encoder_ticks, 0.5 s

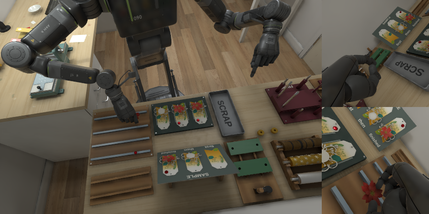R joints 75 60 -107 126 27 -54 73, 388 -193 46, 1 0 -100, 96 27 1, 14, tips 17 26 107, 17 66 108, 6 44 66, -10 41 59, -22 40 54. L joints 1 37 31 114 74 -85 -33, 391 383 163, 23 -16 -96, -80 54 -28, 0, tips 33 -78 94, 29 -110 122, 6 -40 64, -10 -38 59, -22 -38 55. Torso joints 375. Base. Camera 786 -104 747, -50 6 -86, 28 96 -9
2898,2735,835,3481,2357,1432,2884,14,17,26,107,17,66,108,6,44,66,-10,41,59,-22,40,54,2057,2473,2401,3348,2893,1079,1678,0,33,-78,94,29,-110,122,6,-40,64,-10,-38,59,-22,-38,55,375,0,0,2048

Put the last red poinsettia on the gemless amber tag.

2811,2399,920,3430,2353,967,3280,11,18,27,106,18,62,106,6,44,66,-10,41,60,-21,40,54,2057,2474,2401,3349,2894,1078,1679,0,33,-78,94,29,-109,121,6,-40,64,-10,-38,59,-22,-38,55,374,0,0,2048
